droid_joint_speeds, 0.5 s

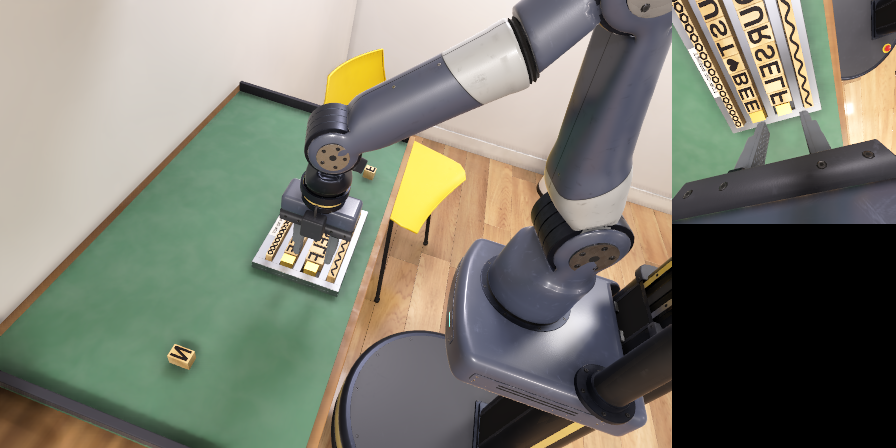R joints -16 28 101 0 51 106, 435 107 87, 0 0 -100, -100 1 0, 42. Torso joints 516. Base. Camera 351 536 627, 9 -68 -73, -94 -29 15

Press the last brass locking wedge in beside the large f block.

[0.00, -0.25, -0.17, 0.00, 0.41, 0.01, 0.35, 0.000, 0.000, 0.000, 0.000]
